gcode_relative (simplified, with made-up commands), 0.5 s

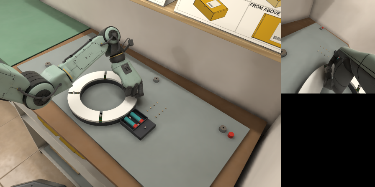R 658 -86 807, 1 -1 -100, -14 -99 1, 9, tips 18 36 128, 23 75 131, 8 54 76, -13 52 68. Base. Camera 168 -549 1510, 53 45 -72, 68 -73 5

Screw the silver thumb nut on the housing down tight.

G91 G1 X-0.5 Y0.2 Z0.4 A0.2 B-0.2 C-6.4 S0.0
M100 (thumb) 1.0 -0.7 0.1
